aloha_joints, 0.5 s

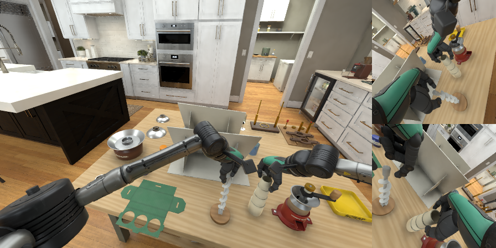R joints 81 94 -93 123 -122 46 -138, 430 -367 177, 0 1 -100, 100 0 0, 30, tips 15 16 124, 15 78 125, 6 44 74, -10 40 66, -21 39 59. L joints 71 -1 -72 84 54 -69 17, 434 -217 225, 0 0 -100, -48 88 0, 15, tips 15 -26 124, 16 -68 126, 6 -43 74, -10 -40 66, -21 -39 60. Torso joints 297. Base. Camera 123 -16 618, 86 -15 -49, -17 -99 1
[1.245, -0.011, -1.264, 1.466, 0.942, -1.196, 0.296, 0.16, 0.015, -0.026, 0.124, 0.016, -0.068, 0.126, 0.006, -0.043, 0.074, -0.010, -0.040, 0.066, -0.021, -0.039, 0.060, 1.408, 1.649, -1.618, 2.150, -2.134, 0.794, -2.407, 0.31, 0.015, 0.016, 0.124, 0.015, 0.078, 0.125, 0.006, 0.044, 0.074, -0.010, 0.040, 0.066, -0.021, 0.039, 0.059, 0.297, 0.000, 0.000, 0.000]

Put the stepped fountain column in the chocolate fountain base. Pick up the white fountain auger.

[1.245, -0.011, -1.263, 1.466, 0.942, -1.196, 0.296, 0.04, 0.015, -0.034, 0.124, 0.015, -0.059, 0.125, 0.006, -0.043, 0.074, -0.010, -0.040, 0.067, -0.021, -0.039, 0.060, 1.408, 1.649, -1.617, 2.150, -2.133, 0.795, -2.408, 0.19, 0.015, 0.024, 0.124, 0.015, 0.069, 0.125, 0.006, 0.044, 0.074, -0.011, 0.040, 0.066, -0.021, 0.039, 0.060, 0.297, 0.000, 0.000, 0.000]
